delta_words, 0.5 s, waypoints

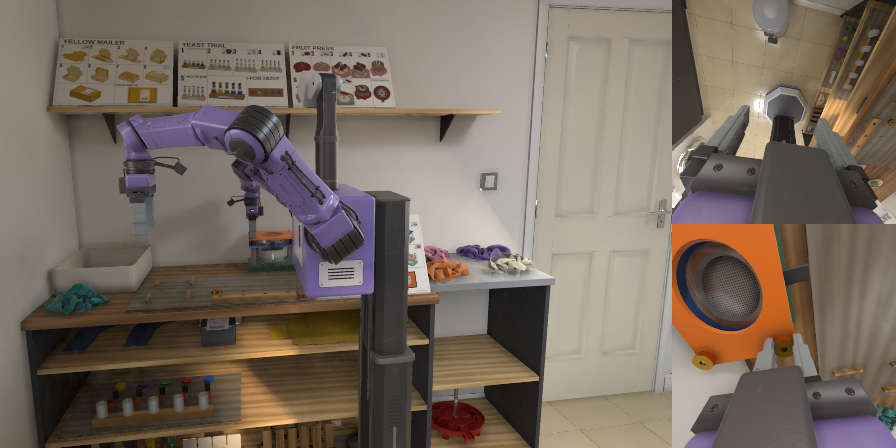R -346 407 2060, 0 100 0, 15 0 -99, 26. L -447 209 1159, 0 100 0, -18 0 98, 94. Base. Camera 1417, 0 17 98, 100 0 0

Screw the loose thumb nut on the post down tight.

R up 1 cw 58 close 6 L right 0 B500500500
